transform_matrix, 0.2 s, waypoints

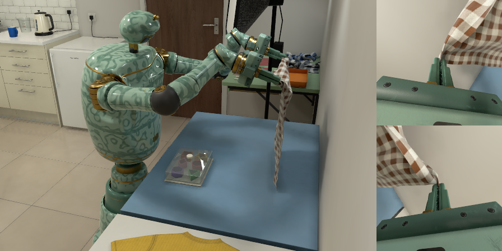R 668 -99 1240, 94 1 -33, 33 1 94, 2. L 658 198 1243, 95 1 -31, -31 0 -95, 2. Base. Camera 776 -1326 1638, -30 85 -43, 95 32 -2
right matrix: -0.014 0.329 0.944 0.668 1.000 0.009 0.012 -0.099 -0.005 0.944 -0.329 1.240; gripper: 0.002
left matrix: 0.005 -0.315 0.949 0.658 -1.000 0.000 0.005 0.198 -0.001 -0.949 -0.315 1.243; gripper: 0.002
base: 0.000 0.000 0.000

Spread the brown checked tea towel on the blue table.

right matrix: -0.014 0.317 0.948 0.669 1.000 0.006 0.013 -0.098 -0.001 0.948 -0.317 1.244
left matrix: 0.006 -0.303 0.953 0.659 -1.000 0.002 0.006 0.198 -0.004 -0.953 -0.303 1.246; gripper: 0.004
